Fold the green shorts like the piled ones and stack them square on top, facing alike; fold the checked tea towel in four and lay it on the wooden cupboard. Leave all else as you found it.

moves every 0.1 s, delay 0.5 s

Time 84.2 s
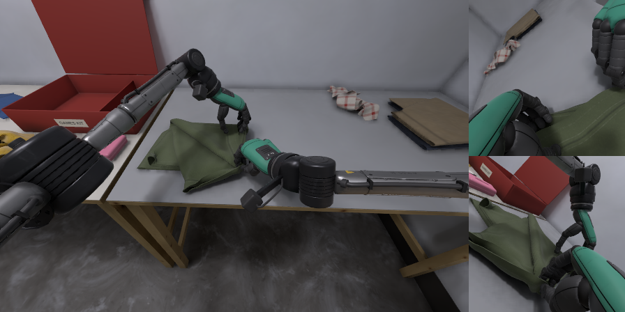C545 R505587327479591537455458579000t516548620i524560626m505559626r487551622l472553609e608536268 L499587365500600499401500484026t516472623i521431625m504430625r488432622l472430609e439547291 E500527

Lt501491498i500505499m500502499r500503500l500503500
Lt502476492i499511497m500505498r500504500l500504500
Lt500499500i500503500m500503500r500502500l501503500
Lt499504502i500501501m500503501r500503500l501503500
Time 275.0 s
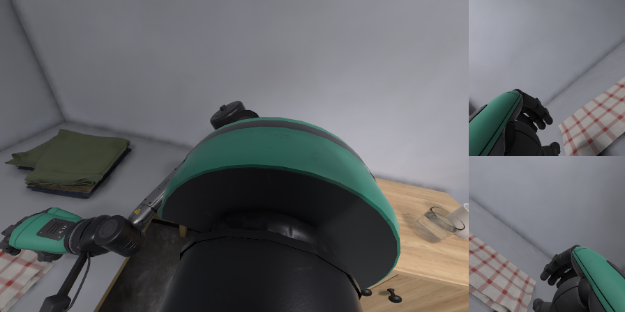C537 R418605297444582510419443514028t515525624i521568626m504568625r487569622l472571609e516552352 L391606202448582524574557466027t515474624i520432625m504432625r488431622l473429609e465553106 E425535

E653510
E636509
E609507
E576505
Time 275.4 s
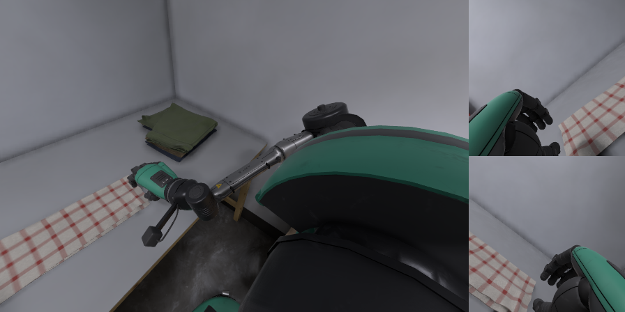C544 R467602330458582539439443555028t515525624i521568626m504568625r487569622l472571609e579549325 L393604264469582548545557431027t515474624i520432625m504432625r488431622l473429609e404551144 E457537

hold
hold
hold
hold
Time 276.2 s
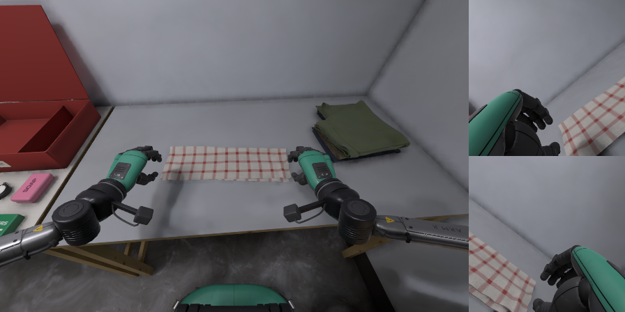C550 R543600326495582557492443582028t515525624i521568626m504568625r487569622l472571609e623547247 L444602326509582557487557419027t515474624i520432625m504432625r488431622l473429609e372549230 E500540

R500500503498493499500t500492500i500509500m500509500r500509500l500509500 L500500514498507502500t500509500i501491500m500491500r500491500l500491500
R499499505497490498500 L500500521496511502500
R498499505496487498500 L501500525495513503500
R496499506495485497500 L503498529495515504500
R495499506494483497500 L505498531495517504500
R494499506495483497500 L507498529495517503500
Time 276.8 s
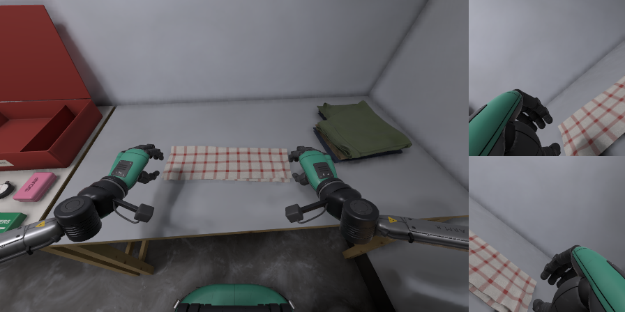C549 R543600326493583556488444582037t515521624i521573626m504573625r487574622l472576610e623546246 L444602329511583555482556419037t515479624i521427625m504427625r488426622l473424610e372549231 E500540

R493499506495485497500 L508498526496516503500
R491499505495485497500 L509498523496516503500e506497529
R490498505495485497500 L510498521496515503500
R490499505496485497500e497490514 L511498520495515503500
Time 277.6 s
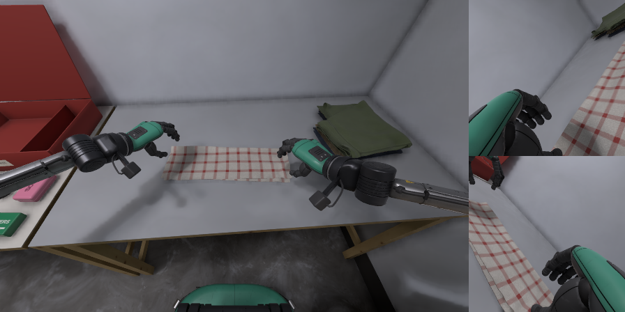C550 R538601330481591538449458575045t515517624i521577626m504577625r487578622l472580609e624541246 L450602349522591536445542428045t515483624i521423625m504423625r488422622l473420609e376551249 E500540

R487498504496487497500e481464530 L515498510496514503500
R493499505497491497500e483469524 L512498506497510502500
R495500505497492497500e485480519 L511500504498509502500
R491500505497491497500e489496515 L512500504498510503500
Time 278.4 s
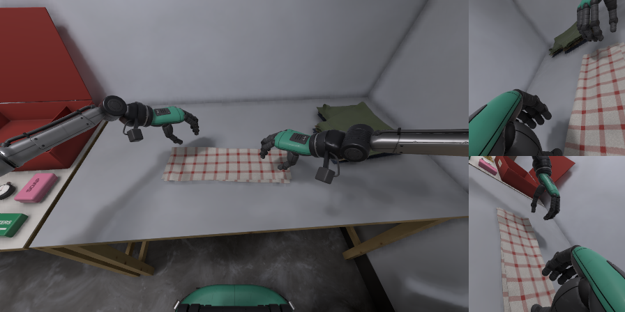C549 R527602334478596517420472553045t515517624i521577626m504577625r487578622l472580609e614522266 L461603360524596515416528453045t515483624i521423625m504423625r488422622l473420609e390555271 E500540

R463510502498483492500 L536510499499517508500
R462514501498483492500 L537515498499517508500
R462516501498483492500 L537516499499516508500
R466516501499485493500e462509524 L534517499499514507500
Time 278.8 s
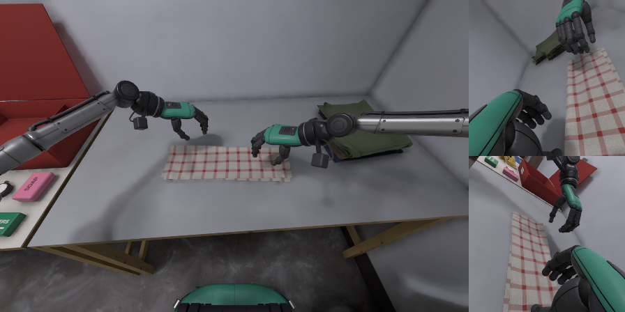C550 R519602334482598508409481536045t515517624i521577626m504577625r487578622l472580609e608525274 L470603360518598506406519471045t515483624i521423625m504423625r488422622l473420609e399556280 E500540

R472516500500491495500e468507518 L528517499499510506500
R479516500500496497500e476506512 L521517499500505504500
R485514500500498498500 L515515499
R490511500 L510512499500500501500
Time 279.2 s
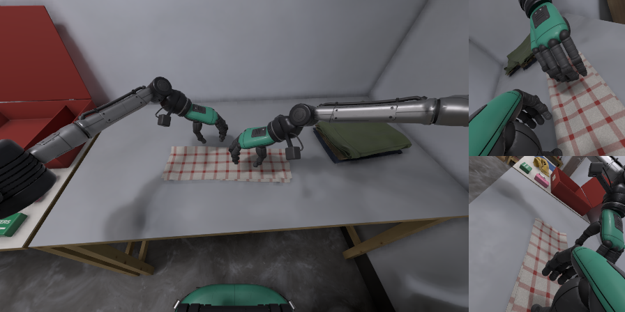C549 R504608335492600501401492513045t515517624i521577626m504577625r487578622l472580609e594529287 L485609360508600501401508495045t515483624i521423625m504423625r488422622l473420609e415556290 E500540

hold
hold
hold
hold
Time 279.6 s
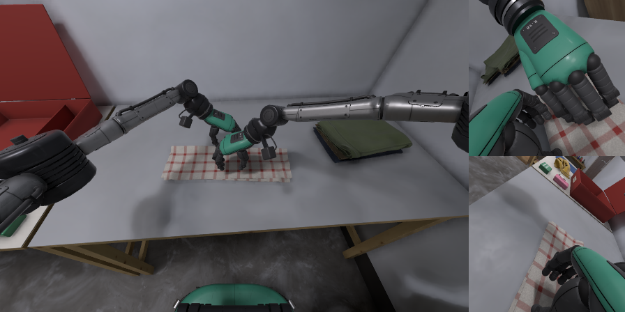C550 R495614335498600500400498503045t515517624i521577626m504577625r487578622l472580609e582531293 L494616359502600500400502504045t515483624i521423625m504423625r488422622l473420609e426557294 E500540

R499502500 L499502500
R498504500500501500500 L498504499
R497506500 L497505499501499500500
R498505500 L497505499
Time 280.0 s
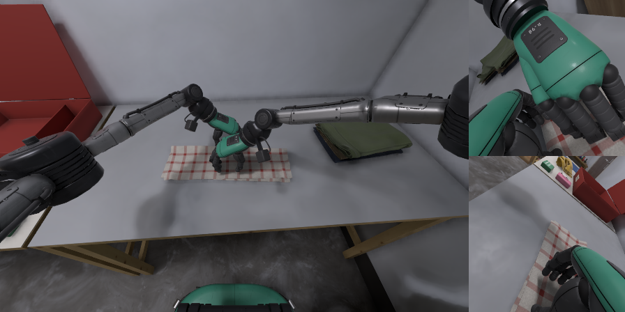C550 R494616335498600500400498503045t515517624i521577626m504577625r487578622l472580609e581532294 L495618359502600499400502504045t515483624i521423625m504423625r488422622l473420609e428557294 E500540

R498503500
hold
hold
hold
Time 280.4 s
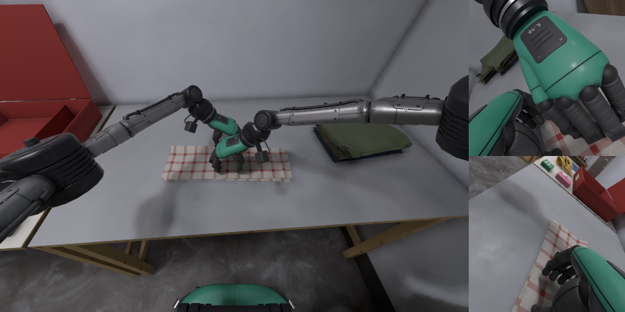C550 R493617335498600500400498504045t515517624i521577626m504577625r487578622l472580609e580533294 L494619359502600500400502504045t515483624i521423625m504423625r488422622l473420609e427558293 E500540

R500500500 L500500500
R500502500 L500502500
R500503500 L500503499
R500504499 L500504499
R500504499 L500504500
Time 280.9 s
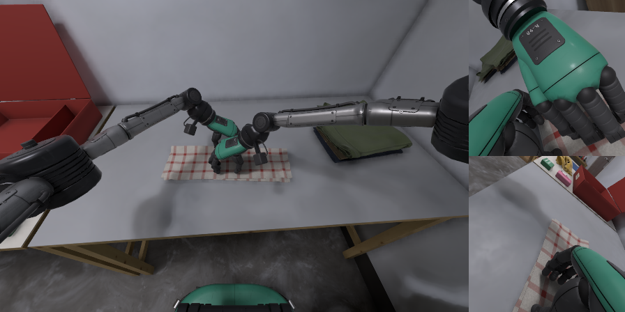C550 R493618335498600500400498504045t515517624i521577626m504577625r487578622l472580609e580534294 L494620359502600500400502503045t515483624i521423625m504423625r488422622l473420609e426559293 E500540

R500504499 L500504500
R501505500500500499500 L500503500
Ri500501500 L500503500
R501504500500500500500t500499500 L500505500
hold
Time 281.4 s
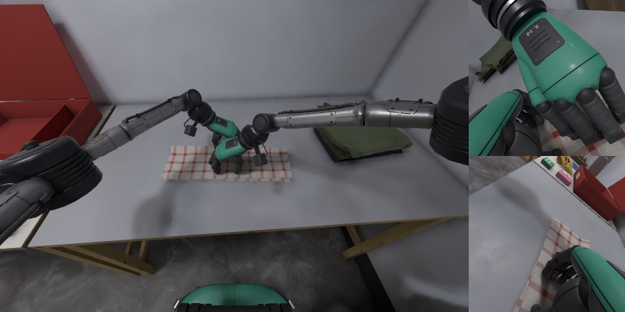C550 R493620335498600500400498504045t515517624i521577626m504577625r487578622l472580609e580535294 L494621359502600500400502503045t515483624i521423625m504423625r488422622l473420609e427559293 E500540

Lt501500501
hold
Rt499499501 L499504501
hold
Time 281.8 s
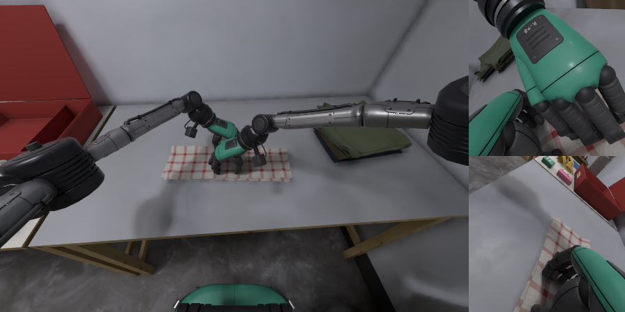C549 R493620335499600500400499504045t515517624i521577625m504577625r487578622l472580609e579535295 L494622359502600501400502503045t514484624i521423625m504423625r488422622l473420609e427560293 E500540

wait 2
Rt500501500i500499500r500495500l500496500 Lr500504500l500504500
R501504500t501512498i500494499m500497500r500494500l500494500 Lt501487498i500505500m500503500r500505500l500505500
Rt502524495i500488498m500494499 Lt502474494i499512499m500507499
Rt502531491i499484497m500492498r500497500l500496500 L500504500t503465489i499517497m500510498r500503500l500503500
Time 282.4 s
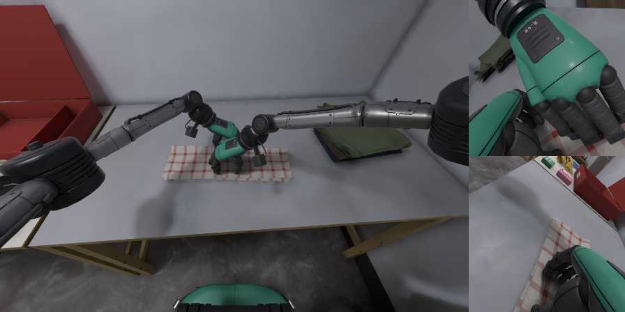C549 R493620335499600501400499504045t515517625i521577625m504577625r487578622l472580609e579535295 L494622360501600501400501503045t515483625i521423625m504423625r488422622l473420609e428560293 E500540

Rt503531488i499482495m500489497r500495500l500495500 Lt503468487i499518495m500512497r500505500l500505500
R501503499t501515494i500488497m500492499r500493500l500494500 L499503500t501485495i500512497r500507500l500507500
Rt500500502i500494500r500493500l500494500 Lt500501502i500505499m500505500r500508500l500507500
R501503499t499494504i500497500m500499501r500495500l500495500 L499503500t499506504i500503500m500501501r500506500l500506500
Rt499492504i500498500m500499501r500495500l500495500 L500504500t499509505i500502501r500505500l500505500
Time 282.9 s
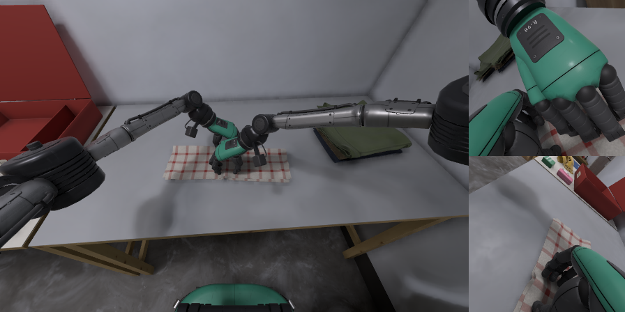C550 R493620335499600501400499504023t516533622i521569624m504572624r487572622l472574609e579535295 L494622359502600501400502503021t516466621i521431624m504428624r488427622l473425609e428560293 E500540

R501504500t499492503i500499500r500496500l501496500 Lt499510504i500500501m500500501l500504500
R501504500t499493503i500501501m500500501 Lt499508503r500503500l500503500
Rt500494502m500501501 Lt499506502i501498501m500500501
R501505500t500494502i500502501 Lt499505502m500499501r500501500
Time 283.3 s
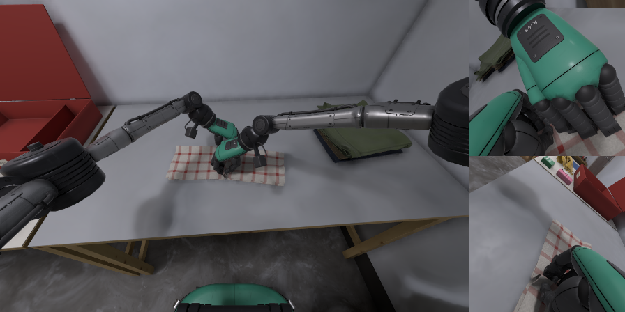C549 R493620335498600501400498504002t517546618i520561624m504564623r487565622l472567610e580535294 L494623359502600501400502503000t517452617i520438623m504437623r488435622l473433610e428560293 E500540

Rt500492502i501504501m500502501r500503500l500503500 L499505500t499507502i500496501m500498501r500497500l500497500
Rt499490502i501506501m500504501r500506500l500506500 Lt499510502i500494501m500496501r500493500l500493500
R502505500t499489502i500507502r500507500l500507500 Lt499511502r500493500l500493500
Rt499489502i500507502m500504501 L498505500t500511502i500494502m500496501
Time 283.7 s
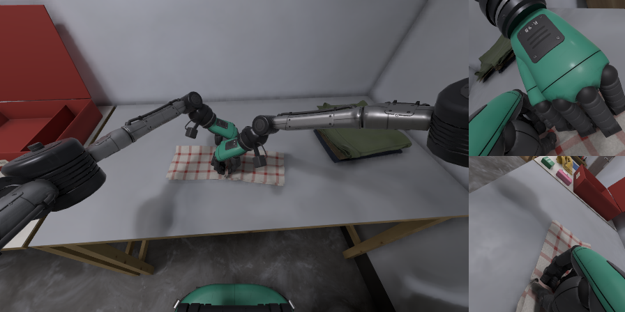C549 R492620335498600501400498504008t516539622i520560624m504563624r487560622l473563610e580535295 L494623359502600501400502503008t516462622i520440624m504437624r488440622l472438610e428560293 E500540

R502504500t500489503i500506502 Lt500511502i500495501m500496501
R501505500t500496502i500503501m500501501r500496500l500495500 L498505501t500504502i500497501m500499501r500504500l500504500
Rt501507499i500497500m500498500r500494500l500494500 L499505501t501494500i500502500m500502500r500506500l500505500
R501505500t502517495i500492497m500495498 Lt502485496i500507498m500505498
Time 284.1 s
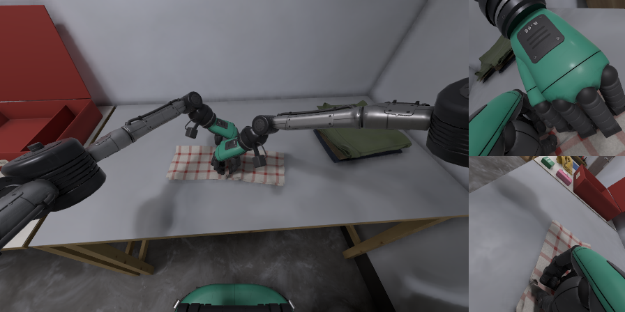C549 R492620336498600501400498504014t515535622i521562624m504565624r487564622l473567610e579535295 L494623359502600501400502503014t515465623i521437624m504436624r488435622l472433610e428560293 E500540

Rt502521493i500489497m500494498r500497500l500497500 L499505500t502478492i500512497m500507498l500503500
R501504500t503525489i500486495m500492497r500498500 L499504500t503473487i500515495m501509497r500502500
Rt503523488i499486495m500493498 Li500513496l500502500
Rt504526485i499483493m500492497r500498499l500498500 L499504500t503476487i499517494m500509497r500502500l500502500
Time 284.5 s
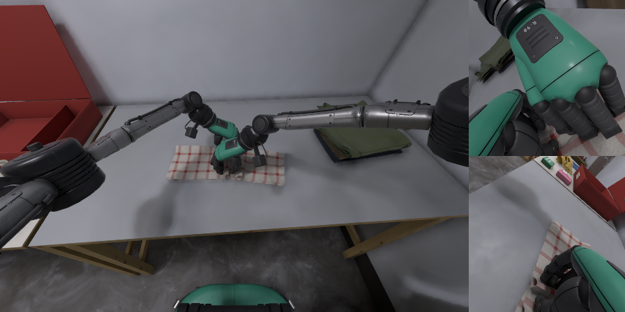C549 R492620336498600501400498504021t515530624i521565625m504567625r487564622l473566610e579535295 L494622360502600501400502503020t515469624i521434625m504434625r488436622l472434610e428560293 E500540

R501504499t504527484i499482493m500491497r500497499 Lt504475485i499518493m500509497
Rt504528484i499481493m500491497l500497500 L499505500t504474484i499519492m500510496r500502500l500502500
R501505500m501490497r500497500 Lt504473484i499520492m501511496r500503500l500503500
Rt505529483i500479492r500497500l500498500
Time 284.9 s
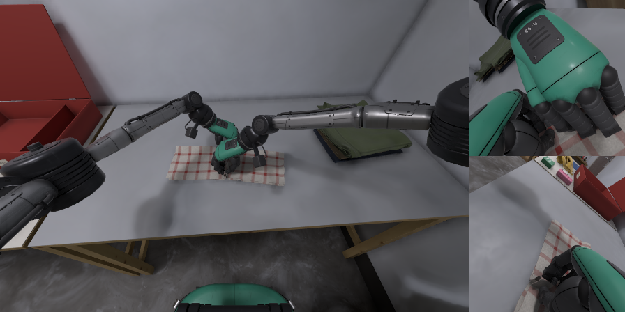C550 R492620335498600501400498504001t516544620i521559623m504561623r487561622l473563610e580535294 L494623359502600501400502503000t517454619i521440624m504439624r488439622l472437610e427560293 E500540

Rm501490496l500498500
R501505501t506530482i502478491m500490496r500497500 L499505500t503472483i497521491m500511495r500502500l500501500
R501504501m500490496 Ll500501500
Rl500499500 Li495521491
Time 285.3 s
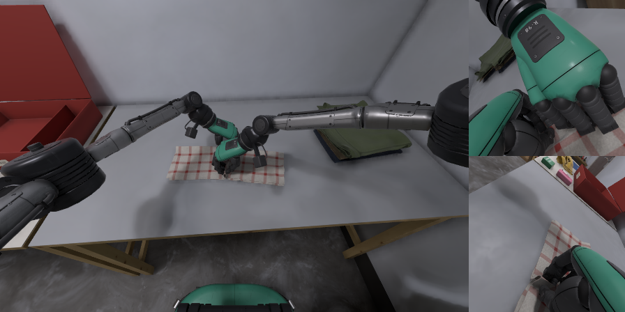C549 R492620335498600501400498504000t515545620i519560624m504560624r487559621l473560610e580535295 L494623360502600501400502503000t517453620i522440624m504440624r488441622l472439610e428560293 E500540

Rt503531481m501489495 L499504500t503471482i493519492m500512495l500501500
Rr501498499l500499500 L499504500
Li497521491m500512495r500501499
Li496522491l501501500
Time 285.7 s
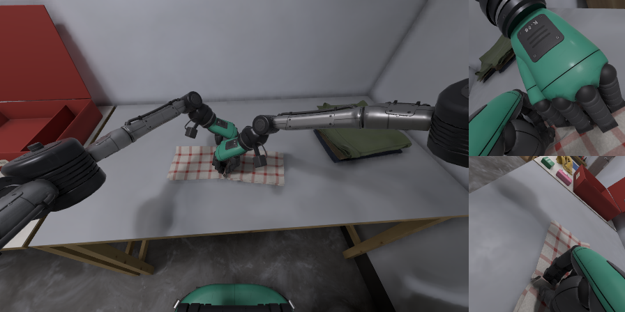C549 R493620336498600501400498504000t518544621i523559625m504559625r487557622l472558610e580535295 L494623359502600501400502503000t518453620i527442624m505440625r487444622l472442610e428560293 E500540

Li494521491
Ri495478491r500498500 Lt503471482i491518492m500513495r500501500
Lr500502500l500501500
Ri497477490m500489495l500499500 Li493519491
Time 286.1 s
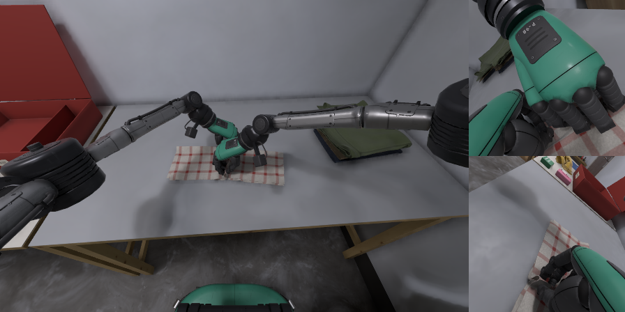C549 R493620336498600501400498505000t519544621i525559625m505559625r487556622l472557610e580535294 L494622359502600500400502503000t517452620i525441625m505441625r487445622l472443610e428560293 E500540

R501505499t505532481m500489495 Lt505472482i492520491m500514494l500501500
Li490519492
Rr500498499 Li491520491r500501500l500501500
Ri498476490 Li498523489
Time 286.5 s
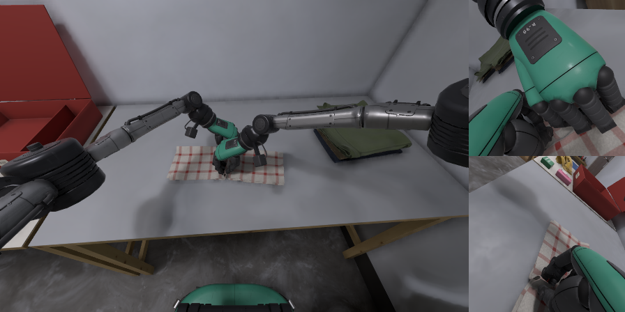C549 R493620336498600501400498504000t516545621i518559625m505558624r487556622l472557610e580535295 L494622359502600501400502503000t516451619i528443625m504441625r487446622l473444610e428560293 E500540

R500505497 Lt508472482m503514494r500501500l500501500
R501504498l500499500 L498503501i493521490r500501500
R501503499t504533480i499476489m500488495r500497499 L498502502i494522490
R501502499 L499502502m501514494
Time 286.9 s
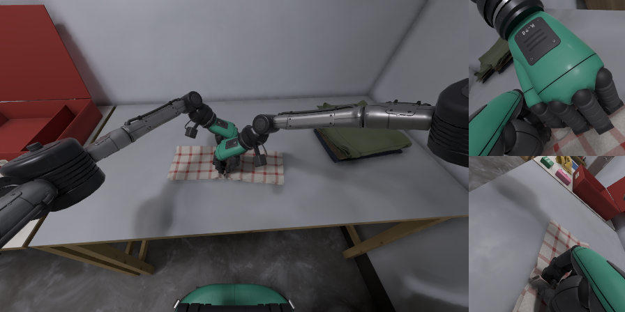C549 R493620336498600501400498505000t517545621i522559625m504559625r487556623l472556610e580535295 L494622359502600500400502504000t512450619i522442625m502441625r487447621l473445610e427560293 E500540

R501501498 L499501502i495523489
Rt504534479i497476489m501487494r501497499 L499500501l500501500
R500499498l500499500 L498499501r500501500
R500498497r501496499 L498497502m502514493
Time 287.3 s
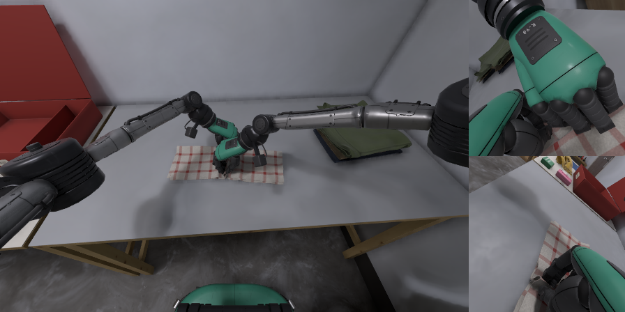C549 R493620336498600501400498504000t517544621i521559625m504558625r487556622l472555610e580535294 L494622359502600500400502503000t515448619i525442625m504442626r487448621l473446610e427560293 E500540

R500496497i499475489 L499495502i498524489
R500495497 L499494502t508474483
R500493497 L499492502
R500491498 L499490501
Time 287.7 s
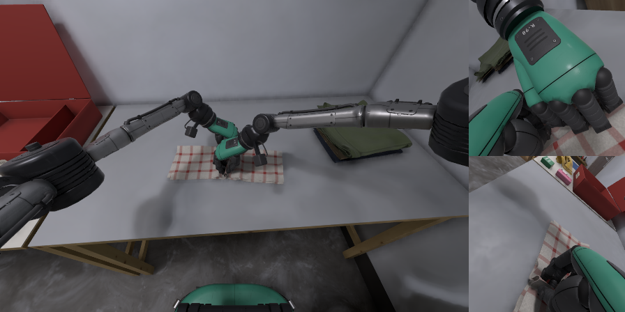C550 R493619336498600501400498504000t516544622i521559626m504558625r487556622l472555610e580535294 L494622358502600500400502503000t513448619i521442626m503442626r487448621l472447610e427560293 E500540

R500489498i500474488 L499488501
R500487498 L499486501
R500485498t505535479 L499484501
R500483498e503488498 L499482501
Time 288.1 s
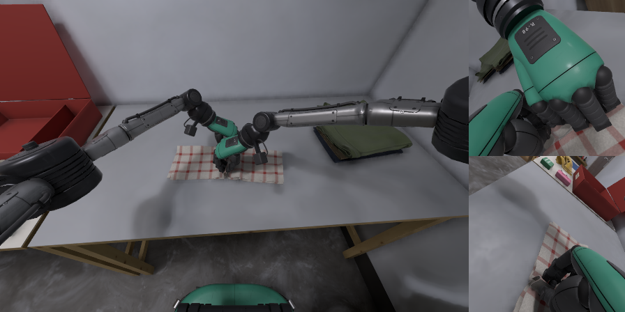C550 R493617335498600501400498504000t516544622i520559626m504558625r487555623l472554610e580534294 L494620359502600500400502503000t514447619i523442626m503442626r487449621l472447610e426559293 E500540

R500482498m501487494e501487499 L499482501
R500483498t505535478r500496499l500499500 L499482501
R500485498 L499484501
R500486498 L499485501
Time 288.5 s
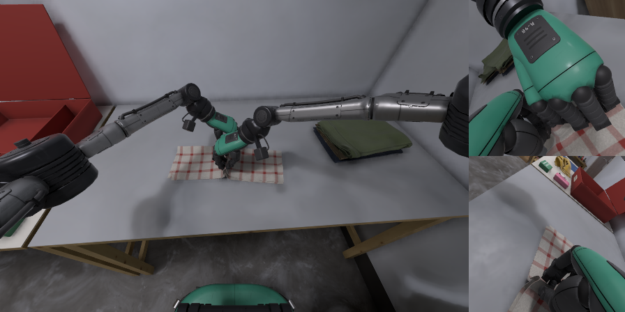C550 R493612335498600501400498504000t516544622i520559626m504558625r487555622l472554610e582531293 L494615359502600500400502503000t514447619i523442626m503442626r487449621l472447610e425557293 E500540

R500491498r502492496 L500490501
R500496498
hold
hold
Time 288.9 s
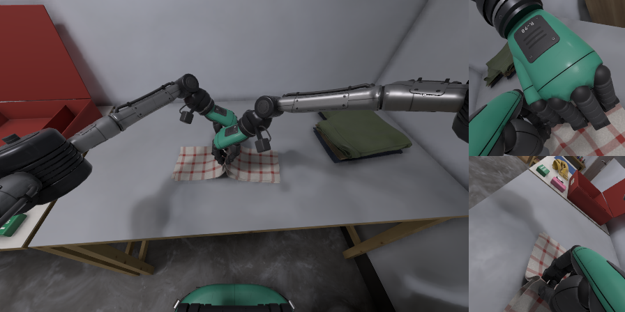C550 R493605335498600501400498504000t516545622i520559626m504558626r487554623l472553610e582527293 L494608359502600500400502503000t514447619i523442626m503442626r487449621l472447610e423555293 E500540

R500496499r500494497 L499495501
R500491499 L499490501
R500486499 L499485500
R500483499 L499482500
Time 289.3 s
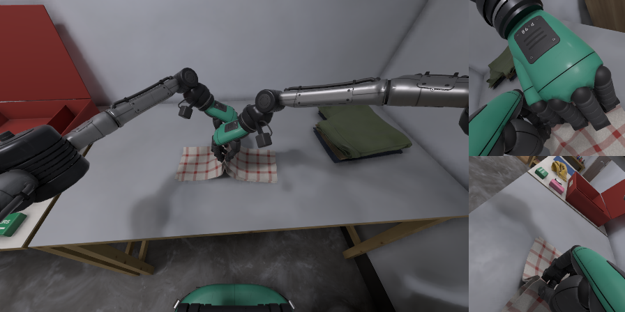C550 R493603335498600501400498504000t516544622i520559626m504557626r488553622l472553610e583526293 L494606359502600500400502503000t514446619i523442626m503442626r487449621l472447610e423554294 E500540

R500480499 L499479500e496488502
R500478499 L499477500
R500477499e503486496 L499477500
R500477499e501486497 L500477500
R500477499 L500476500
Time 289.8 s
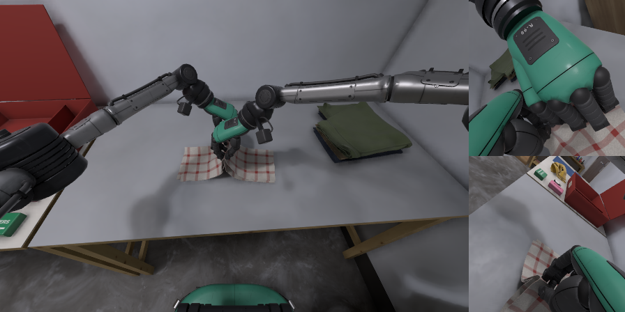C550 R493600335499600501400498504000t516544622i520559626m504557626r487552621l472553610e583524292 L494602358502600500400502503000t514446619i523442626m503442626r487449621l472447610e422552294 E500540

R500477500 L500476500
R500477500 L499477500
R500477500 L499476501
R500477499 L499476500
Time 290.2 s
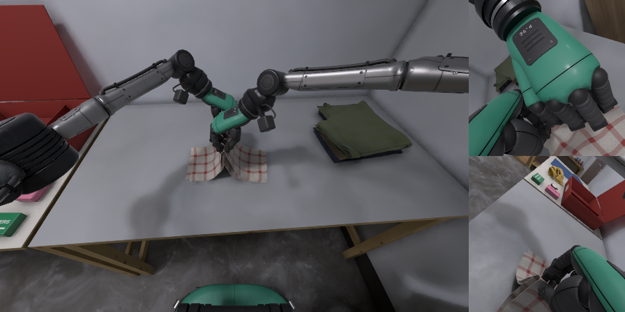C550 R493591335498600501400498504000t516544622i520559626m504557626r487552621l472553610e584519291 L494593358502600500400502503000t514446619i523443626m503442626r487449621l472447610e421548295 E500540

R500477499e500488497 L500476500
R500477499e500489497 L500476500
R500477500e499490497 L500476500
R500477500500501501500e501490496 L500476500
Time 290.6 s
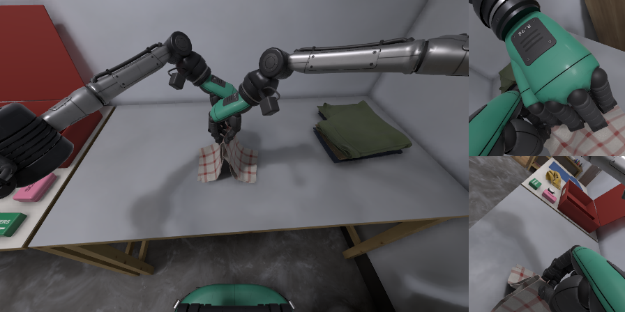C550 R493582335499600501400499504000t516544622i520559626m504558626r487551621l472553610e585516290 L494584358502600500400502503000t514446619i523443626m503442626r487449621l472447610e421544295 E500540

R500478499 L500477500
R500479499 L500478500
R500481500 L500481500
R500484500 L500484500
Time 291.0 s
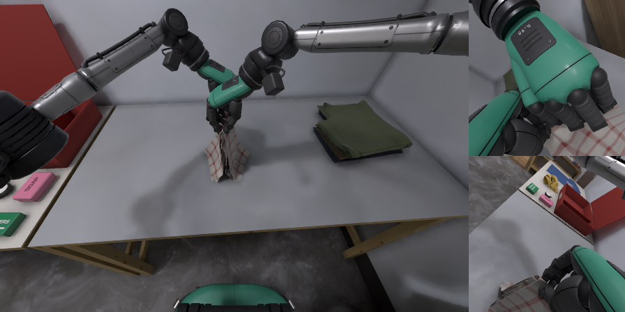C550 R493571335499600501400499504000t516544622i520559626m504558626r487551621l472553610e585511288 L494574358502600500400502503000t514446619i523443626m503442626r487449621l472447610e421540296 E500540

R500488500 L499488500
R500493499 L499494500
hold
L500499500
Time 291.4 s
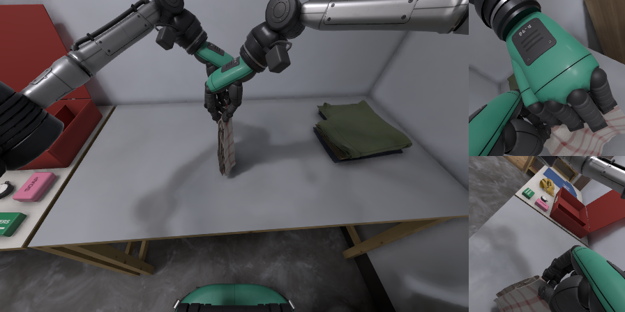C550 R493563335498600501400498504000t516544622i520559626m504558626r487551621l472553610e585508287 L494566358502600500400502503000t514446619i523443626m503442626r487449621l472447610e422536297 E500540

hold
hold
hold
hold
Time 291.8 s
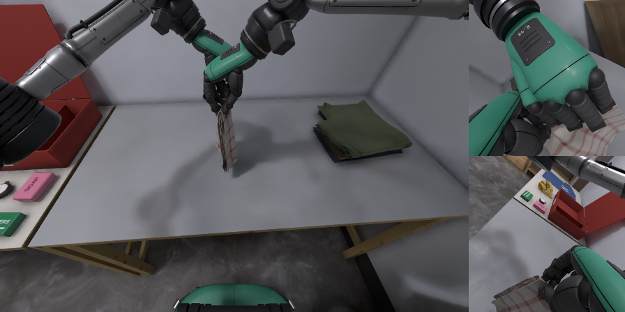C550 R493560335498600501400498504000t516544622i520559626m504558626r487551621l472553610e585507287 L494562358502600500400502503000t514446619i523443626m503442626r487449621l472447610e423535297 E500540

hold
hold
hold
B499500498
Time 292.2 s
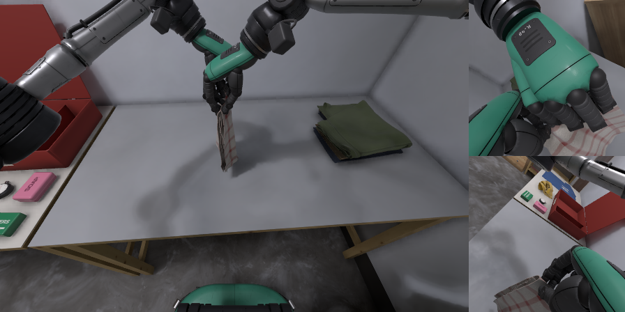C550 R493560335498600501400498504000t516544622i520559626m504558626r487551621l472553610e585507287 L494562358502600500400502503000t514446619i523443626m503442626r487449621l472447610e423535297 E500540

B498500492
B495500482
B492499470
R501499499500500500500 B489499460
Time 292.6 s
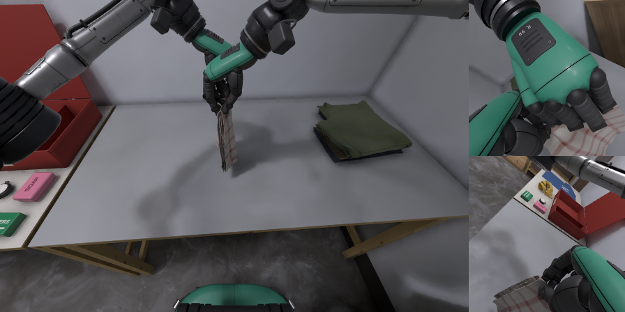C550 R493560335498600501400498504000t516544622i520559626m504558626r487551621l472553610e585507287 L494562358502600500400502503000t514446619i523443626m503442626r487449621l472447610e423535297 E500540

B486499451
B484500442
B482500434
B480500427
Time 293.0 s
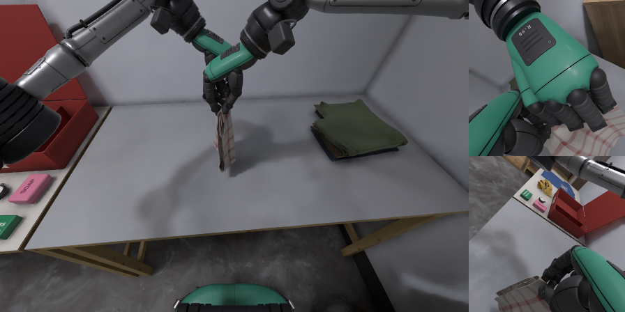C550 R493560335498600501400498504000t516544622i520559626m504558626r487551621l472553610e587507285 L494562358502600500400502503000t514446619i523443626m503442626r487449621l472447610e424535297 E500540

B478499422
B477499418
B477499416
B477500415
